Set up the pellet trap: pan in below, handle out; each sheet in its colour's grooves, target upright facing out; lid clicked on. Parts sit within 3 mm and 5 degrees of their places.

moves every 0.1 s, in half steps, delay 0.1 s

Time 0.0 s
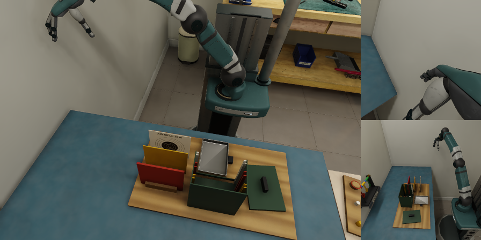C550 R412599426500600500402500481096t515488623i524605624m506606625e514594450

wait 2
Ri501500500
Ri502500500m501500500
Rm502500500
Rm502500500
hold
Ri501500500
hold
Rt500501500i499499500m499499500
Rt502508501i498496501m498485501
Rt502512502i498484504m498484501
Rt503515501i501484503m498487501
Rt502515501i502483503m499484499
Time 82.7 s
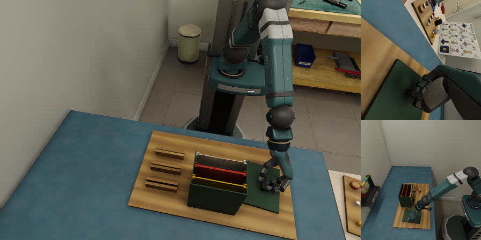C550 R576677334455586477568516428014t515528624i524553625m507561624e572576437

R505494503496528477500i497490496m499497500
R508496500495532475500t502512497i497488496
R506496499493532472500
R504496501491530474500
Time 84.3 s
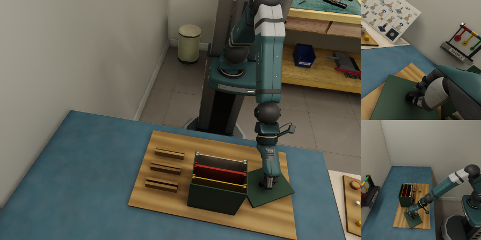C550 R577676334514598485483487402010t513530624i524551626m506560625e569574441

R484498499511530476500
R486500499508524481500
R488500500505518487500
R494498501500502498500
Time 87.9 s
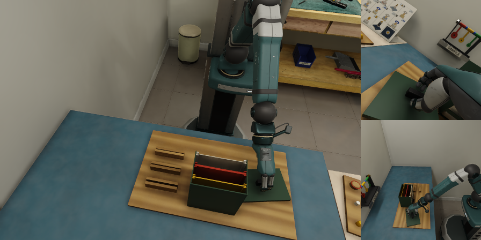C550 R574676335512598482485484402030t515524625i524569626m507569625e569574441

R505504505488480520500
R504502503490484518500
R502502502494490511500
hold
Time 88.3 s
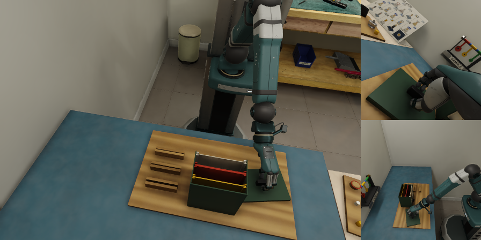C550 R575677335500597475502475403030t516524625i524569626m507569625e569574441

hold
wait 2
Rt499505500i500494500m500495500
hold
Rt500505500i500494500m500495500
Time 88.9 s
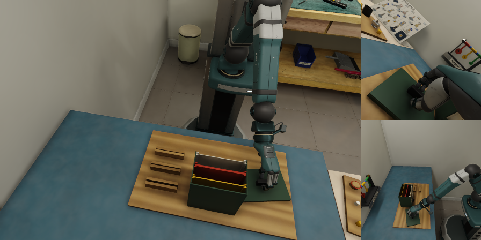C550 R575677336499597474504474404025t515527625i524566626m507567626e569574441

Rt500505500i500494500m500495500
Rt500505500i500494500m500495500
Rt500505500i500494500m500494500
Rt500505500i500499500m500494500
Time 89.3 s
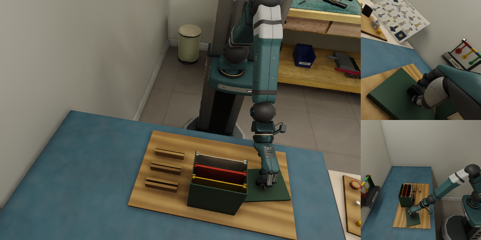C550 R575677335499596474504474404013t515532625i524560626m507561626e569574441

Rt500504499i500496499m500498499
Rt501511496i499493497m499496497
Rt502518493i498490496m499493495
Rt502520493i498490496m499491496
Ri498490496
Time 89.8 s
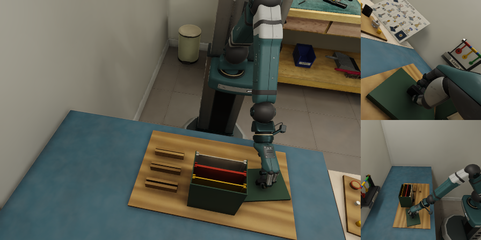C550 R575677335499597474504474404009t515534624i524558626m506559625e569574441

hold
hold
R504476501
R506450501500498500500
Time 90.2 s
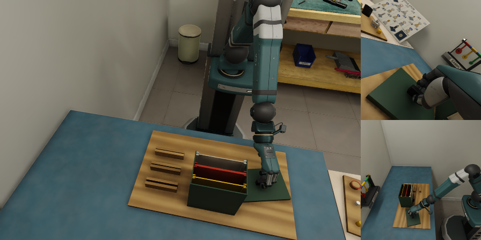C550 R575677336499597474504474403009t515534624i524558625m506558625e569574441

R510422502500496502500
R512404502500496502500
R512394502500496502500
R511394504500496502500
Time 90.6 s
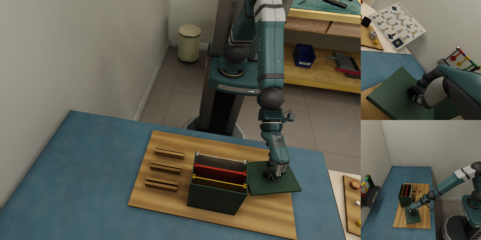C550 R577660336498596474507474404009t515534624i524557625m506558625e570569450

R512394502500496502500
R512394502500496502500
R506394501
R494402499500500502500
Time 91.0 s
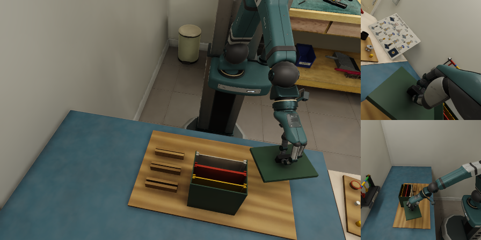C550 R579637336497596473510474404009t515534624i524557625m506558625e570566460

R459436492500506502500
R422474482500514500500
R403500476500518500500
R397510475500518500500
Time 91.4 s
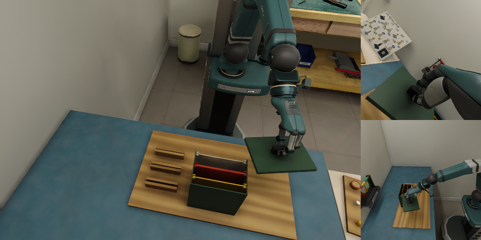C550 R568625334495596474503474403009t515534624i524557625m506558625e568565463

R396512477500520500500
R394514479500518500500
R396514479498518502500
R400514480498516502500
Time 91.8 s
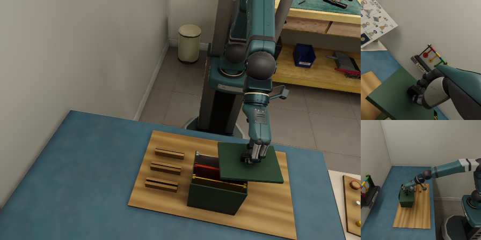C550 R546629329492597475490475404009t515534624i524557625m506558625e564567456

R420510484500514500500
R441506490500510500500
R468502496
R488500500
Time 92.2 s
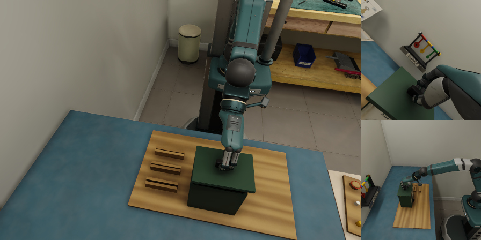C550 R531631326489596476481474405009t515534624i524557625m506558625e560569451

hold
hold
Rt504520493i498491497
hold
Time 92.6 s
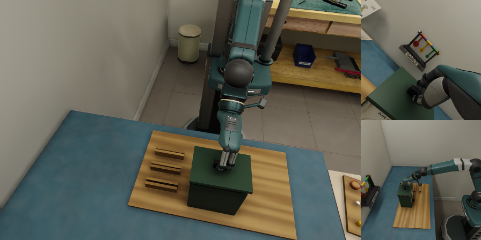C550 R530631326489596476481474405009t515534624i524557625m506558625e560570450

hold
hold
Rt502519493
hold
hold
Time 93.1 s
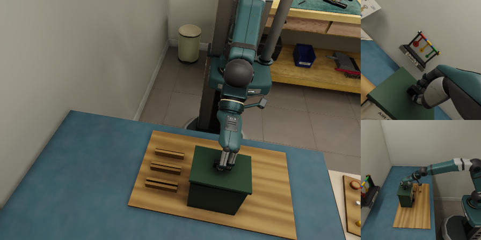C550 R530631326489596476481474405009t516534624i524558625m506558625e560570450

hold
hold
R500502498507500497500
R501506494515500497500
R502506492517498495500
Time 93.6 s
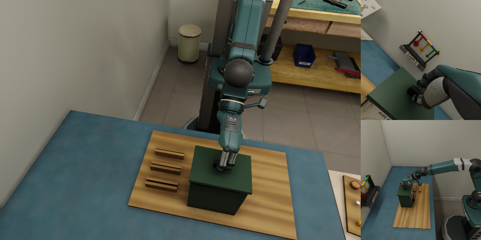C550 R530631326490597478481476405009t515534624i524557625m506558625e560570450

R501506494515500497500
R500506498509500498500
R500508500
R500510500
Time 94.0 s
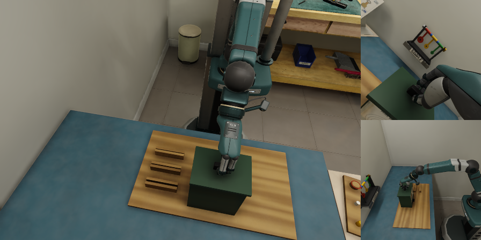C550 R531633325492599488481486403009t515534624i524557625m506558625e558572445

R500508502
R497506505
R496502507500500502500
R496502507495500503500
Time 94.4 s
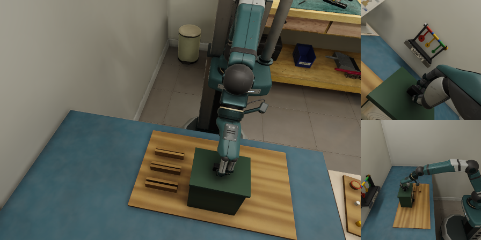C550 R530635325492599488481487403009t515534624i524557625m506558625e558572445

R499504506489500504500
R501506504
R502506502
R500504500
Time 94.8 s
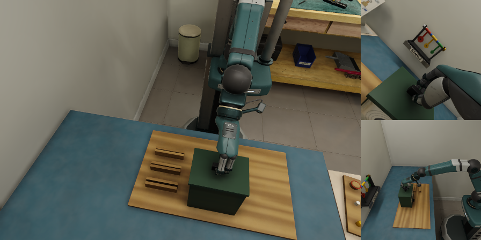C550 R530636326490598483482481404009t515534624i524558625m506558625e559571447

hold
R500502500
hold
Rt500506498i499498499m500498499
R500506500t501517494i498492497m500493497
R500510500t503528489i497487495m499488494
R500514500t504532486i497484494m499485493
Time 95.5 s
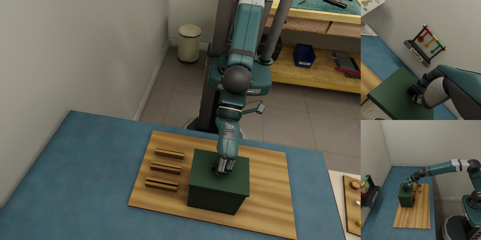C550 R530637326490598483482481403009t515534624i524558625m506558625e559571447

R498518500
R498522498
R500526498t504530487
R500532498i496484493
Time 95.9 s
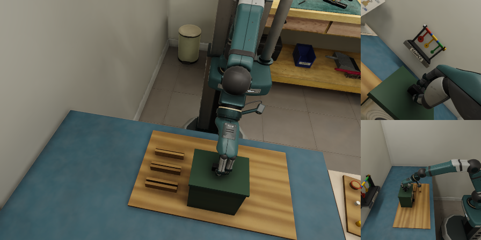C550 R530637326490598482482481404008t515535624i525558626m507558625e559571447

R500534498
R500538498
R498542498
R498546498
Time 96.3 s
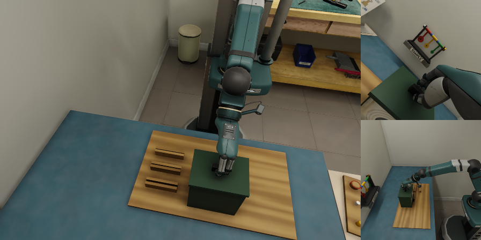C550 R530638326490598481482480404007t515536624i524558626m508559625e559571447

R499552496
R499502494502500500500
R499502494
R499506496500500500500
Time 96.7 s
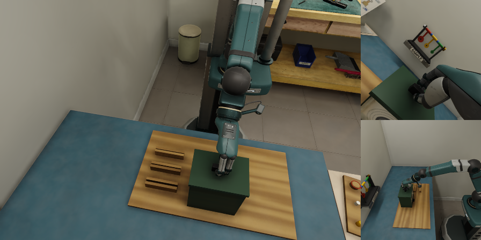C550 R530638326490598482482481404008t515537623i524559626m508559626e559571447

Ri497485494m498486493
hold
hold
R500502498502500500500
R500498498
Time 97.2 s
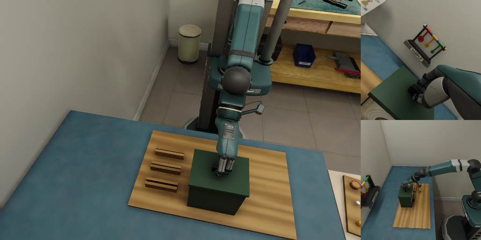C550 R530638326490598482482481404008t515536624i524558626m508559626e559571447

R500496498500500500500
R500494498
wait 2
R500498500500500500500
hold
Rt503530486
hold
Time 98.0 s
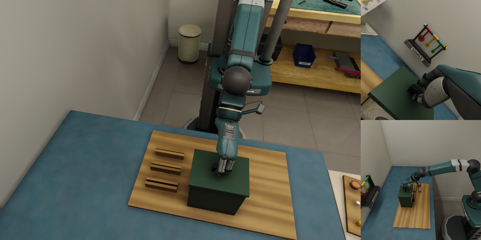C550 R530638326490598484482482403008t515536624i524559626m507559626e559571447

Rt502519493i498491497m498491496
Rt500503499i500498499m500498499
R500498498t500498500i500502500m500502500
Rt500496500i500504500m501504500
Rt500493500i500508500m500508500
R500500500t500490500i500510500m500510500
Rt500492500i499507500m499506499
